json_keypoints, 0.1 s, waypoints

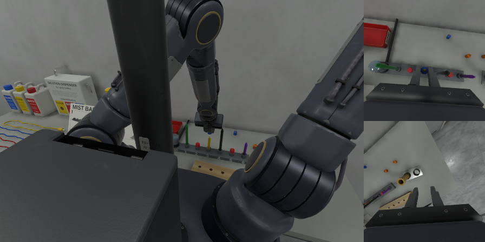R 440 -439 280, 1 0 -100, -47 -88 -1, 32. L 478 -6 145, 53 2 -85, 4 -100 0, 18. Base. Camera -207 -102 613, 81 27 -52, 30 -95 -3
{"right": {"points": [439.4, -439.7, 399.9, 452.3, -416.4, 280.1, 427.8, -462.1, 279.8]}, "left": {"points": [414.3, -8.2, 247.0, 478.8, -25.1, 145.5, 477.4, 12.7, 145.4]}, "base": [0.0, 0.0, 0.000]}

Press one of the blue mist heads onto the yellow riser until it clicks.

{"right": {"points": [438.7, -438.2, 400.3, 452.1, -415.8, 280.3, 427.8, -461.6, 280.2]}, "left": {"points": [414.6, -8.5, 245.4, 478.7, -16.5, 143.9, 478.0, 3.5, 143.8]}, "base": [0.0, 0.1, 0.000]}
